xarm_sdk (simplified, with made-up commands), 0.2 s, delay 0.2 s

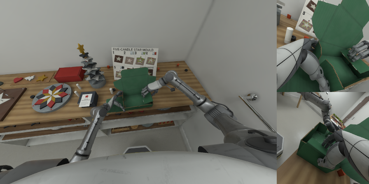R 545 -127 68, 1 17 -98, -12 98 17, 51, tips 15 29 133, 24 97 135, 6 95 134, -11 90 131. L 529 67 36, 5 -90 -43, -100 -4 -3, 104, tips 6 36 117, 24 -136 117, 6 -135 120, -11 -132 120. Base. Head -4 53. Camera 128 -6 692, 59 -4 -80, -8 -100 0
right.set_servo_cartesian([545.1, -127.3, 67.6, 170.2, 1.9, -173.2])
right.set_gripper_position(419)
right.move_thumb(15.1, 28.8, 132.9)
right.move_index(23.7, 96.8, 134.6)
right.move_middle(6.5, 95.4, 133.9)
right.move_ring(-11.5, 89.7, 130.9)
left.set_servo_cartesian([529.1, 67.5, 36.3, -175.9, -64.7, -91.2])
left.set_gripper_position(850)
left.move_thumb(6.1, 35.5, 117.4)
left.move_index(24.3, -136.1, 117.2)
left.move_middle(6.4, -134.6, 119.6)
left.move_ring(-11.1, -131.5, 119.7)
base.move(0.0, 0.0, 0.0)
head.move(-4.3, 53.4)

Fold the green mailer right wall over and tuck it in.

right.set_servo_cartesian([544.4, -125.9, 68.5, 170.0, 2.0, -173.2])
right.set_gripper_position(299)
right.move_thumb(17.1, 37.8, 130.9)
right.move_index(23.7, 96.9, 134.7)
right.move_middle(6.5, 95.3, 132.9)
right.move_ring(-11.2, 89.7, 130.9)
left.set_servo_cartesian([530.0, 65.8, 36.8, -176.0, -64.8, -90.8])
left.move_thumb(5.1, 30.4, 120.5)
left.move_index(24.3, -133.2, 119.3)
left.move_middle(6.4, -133.6, 119.6)
left.move_ring(-11.1, -130.5, 119.7)
head.move(-4.2, 53.3)
